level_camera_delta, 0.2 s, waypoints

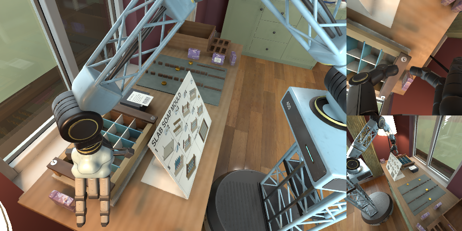R -181 573 274, -1 100 0, 3 0 -100, 25, tips 0 -26 158, 30 121 160, 0 23 160, -30 121 160. Base. Camera 726, 4 72 70, 100 -6 0

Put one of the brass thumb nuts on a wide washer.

R500500500500501499606t500444520i500504497m500560520r500504496 B500500500
